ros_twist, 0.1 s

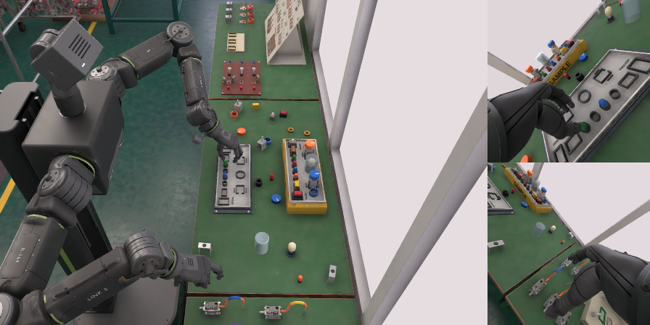R 391 -365 191, 0 0 -100, 97 26 0, 81, tips 13 -10 103, 20 89 104, 5 90 105, -8 33 56, -18 33 50. L 447 157 54, 0 0 -100, -98 18 0, 28, tips 13 -20 105, 20 -59 105, 5 -60 105, -8 -34 52, -18 -33 46. Base. Camera 498 -819 1090, 0 68 -74, 100 1 1

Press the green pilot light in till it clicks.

right_twist: {linear: {x: 0.000, y: 0.000, z: 0.000}, angular: {x: 0.00, y: 0.00, z: 0.00}}
right_gripper: {position: 0.081}
right_thumb: {thumb_x: 0.000, thumb_y: 0.000, thumb_z: 0.000}
right_index: {index_x: 0.000, index_y: 0.000, index_z: 0.000}
right_middle: {middle_x: 0.000, middle_y: 0.000, middle_z: 0.000}
right_ring: {ring_x: 0.000, ring_y: 0.000, ring_z: 0.000}
right_little: {little_x: 0.000, little_y: 0.000, little_z: 0.000}
left_twist: {linear: {x: 0.013, y: 0.005, z: -0.021}, angular: {x: 0.00, y: 0.00, z: 0.00}}
left_gripper: {position: 0.028}
left_thumb: {thumb_x: 0.000, thumb_y: 0.000, thumb_z: 0.000}
left_index: {index_x: 0.000, index_y: 0.000, index_z: 0.000}
left_middle: {middle_x: 0.000, middle_y: 0.000, middle_z: 0.000}
left_ring: {ring_x: 0.000, ring_y: 0.001, ring_z: 0.020}
left_little: {little_x: 0.000, little_y: 0.000, little_z: 0.000}
cmd_vel: {linear: {x: 0.000, y: 0.000}, angular: {z: 0.00}}
